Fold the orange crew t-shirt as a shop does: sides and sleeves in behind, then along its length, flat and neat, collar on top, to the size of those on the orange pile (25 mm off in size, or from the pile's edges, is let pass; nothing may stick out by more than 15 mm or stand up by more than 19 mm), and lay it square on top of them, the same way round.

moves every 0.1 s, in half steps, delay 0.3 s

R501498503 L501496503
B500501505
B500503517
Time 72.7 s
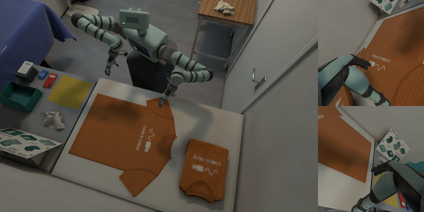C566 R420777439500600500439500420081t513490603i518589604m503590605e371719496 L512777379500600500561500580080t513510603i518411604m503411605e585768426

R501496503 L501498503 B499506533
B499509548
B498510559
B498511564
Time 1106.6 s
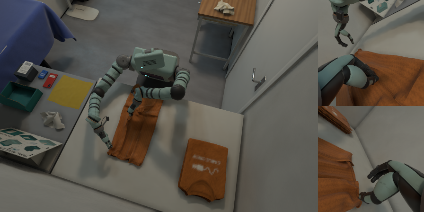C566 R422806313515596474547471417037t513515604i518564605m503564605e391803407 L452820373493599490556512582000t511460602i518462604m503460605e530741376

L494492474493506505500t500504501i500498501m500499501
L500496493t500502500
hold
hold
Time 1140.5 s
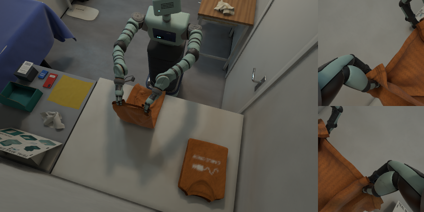C566 R443757364495583444492444418000t512530605i518541605m503542607e433758477 L484757352474582450538557573000t513472605i519459605m507460606e556740444

L502498504
hold
hold
hold
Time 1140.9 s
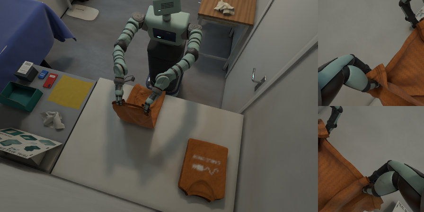C566 R443757364495583444492444418000t512530605i518541605m503542607e434758477 L484757352474582450538557573000t513472605i519459605m507460606e556741445

hold
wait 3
R504500516497500501500 L504500516497500501500
R507502527493500500500 L508502526494500503500
R506504529493500500500 L510504531494502503500
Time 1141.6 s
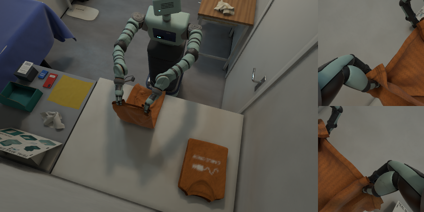C566 R443757364495583444492444418000t512530605i518541605m503542607e434758477 L484757352474582450538557573000t513472605i519459605m507460606e555741445

R506504529493500500500 L510504531495502504500
R506504529493500500500 L511506529495502504500e527496497
R507506527493500500500 L509508528496502502500
R509510528493500500500 L506510529495500501500
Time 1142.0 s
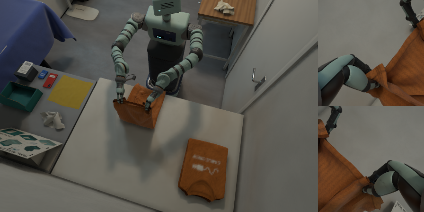C566 R444758368495580440493440420000t512530605i518541605m503542607e428762479 L485758356472580447538560570000t513472605i519459605m507460606e562739444

R506514529493500500500 L509514528494498503500
R507518527495502501500 L509518528495498504500
R510520527495502501500 L507520527495500504500
R507520527494500499500 L507520527495500501500
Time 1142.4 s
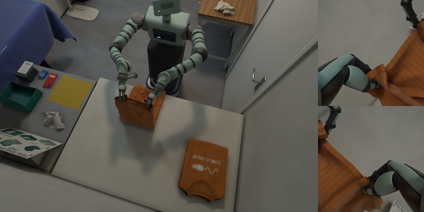C566 R446761374494576436493436424000t512530605i518541605m503542607e422769482 L487761361470577443536564568000t513472605i519459605m507460606e570738444

R507518527494500499500e487524515 L507518527495500501500
R507518527493502500500 L507518527494500503500
R507518527495502501500 L509518528494498503500
R508520526495500501500 L508520526495498504500
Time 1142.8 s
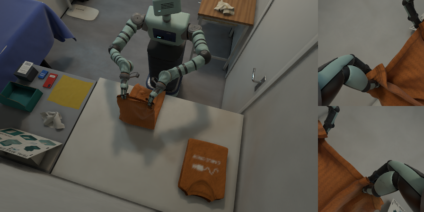C566 R447765379493573432492432427000t512530605i518541605m503542607e418776486 L488766367469574440534568565000t513472605i519459605m507460606e576743443

R507520525495500501500 L507520525496500502500
R507520525496502500500 L507520525495500501500
R507518525496502500500 L507520525495498501500
R507518525495500501500 L507520525496498502500
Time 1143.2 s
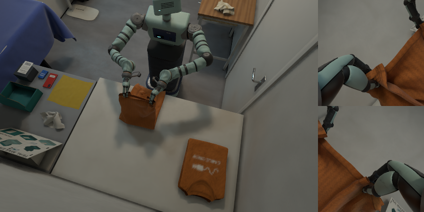C566 R449770384492570429492429430000t512530605i518541605m503542607e416782489 L490770372468570436532571563000t513472605i519459605m507460606e581747442

R507520525495500501500 L507520525496500502500e505516499
R508520523496500500500 L507520525496500502500
R508520523496502500500 L507520525495500501500
R507520525493502500500 L508520523495498501500
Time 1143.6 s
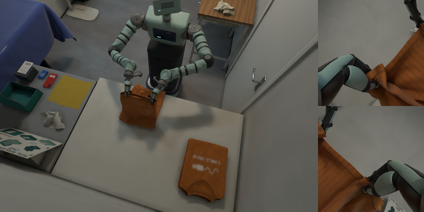C566 R450775389491567427492426433000t512530605i518541605m503542607e414789493 L491775377467567434530574560000t513472605i519459605m507460606e584752442

R507520525 L508520523496498502500
R508520523496500500500e496520514 L507520525496500502500
R508520523496500500500e496520514 L507520525496500502500
R507520525496502500500e498522515 L508520523496498502500
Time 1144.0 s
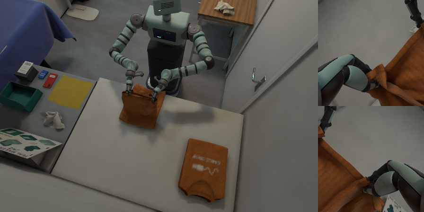C566 R451780394490564424492424436000t512530605i518541605m503542607e414795496 L493780381467565431529576558000t513472605i519459605m507460606e586756442

R507520525495502501500e501524514 L508518523495498501500
R508518523e503524515 L507520525
R508520523497500501500e504522516 L505520524496500502500
R507520525496502500500e503522518 L505520524496498502500
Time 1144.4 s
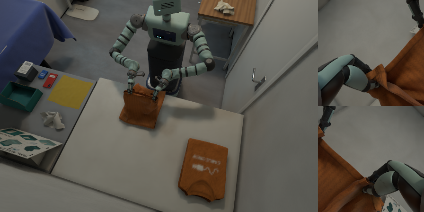C566 R453785398490562422491422439000t512530605i518541605m503542607e413800500 L494785386466562429526578556000t513472605i519459605m507460606e588761442

R507520525496502500500 L507520525496498502500
R508520523495500501500 L508520523
R506518522 L506518522497500501500e502516501
R504510514 L504510514e498508499
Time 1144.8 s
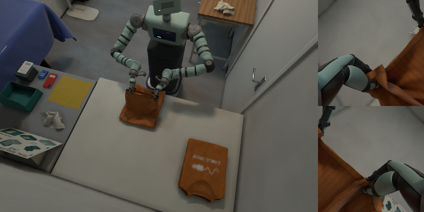C566 R455790404488559420491419441000t512530605i518541605m503542607e413805504 L496790392466559427525581554000t513472605i519459605m507460606e589765442

Le494502499
hold
L501496503
R500496504
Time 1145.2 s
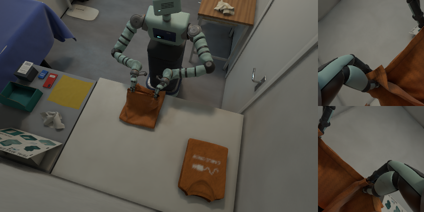C566 R456794407488558419492418443000t512530605i518541605m503542607e413810507 L497794395466558426524582552000t513472605i519459605m507460606e590769443

hold
L500496500
L498496499
hold
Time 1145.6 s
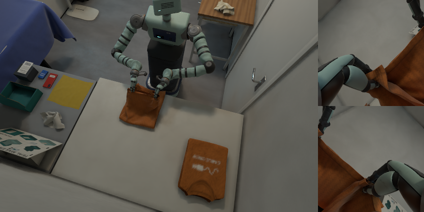C566 R456794407488558419492418443000t512530605i518541605m503542607e413810508 L497794395466558426524582552000t513472605i519459605m507460606e590769443

hold
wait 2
R503496506497502501500 L503496506497500501500
R505496512 L505496512
R504496516497500501500 L504496516497500501500
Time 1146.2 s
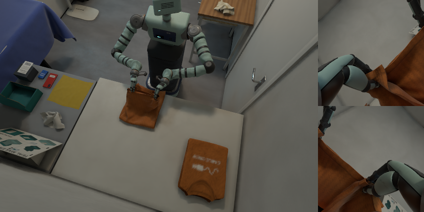C566 R456794407488558419492418443000t512530605i518541605m503542607e413810508 L496794394466558426524582552000t513472605i519459605m507460606e590768443

R504494516 L506494517
R504494514498500499500 L506494517497498501500
R505496515497500498500 L504496516
R505498515 L504498516497500501500
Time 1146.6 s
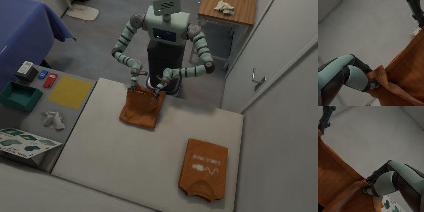C566 R456794408487557419492418444000t512530605i518541605m503542607e414811509 L497794396465557425524582552000t513472605i519459605m507460606e591769443

R504496516497502501500 L504496516
R504496516 L504496514
R505498515 L504496514499498502500
R505498515 L504496516e498502499
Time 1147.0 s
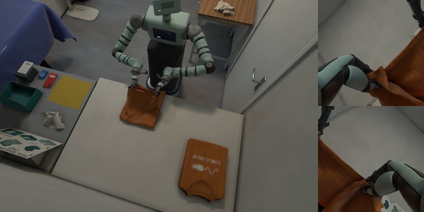C566 R457793412488555418491417445000t512530605i518541605m503542607e414813510 L498793400466555424523583550000t513472605i519459605m507460606e592771443

R504496516497500501500e495500504 L504498516
R503496515 L504498516497500501500
R503496515 L504498516
R504498514 L504500514
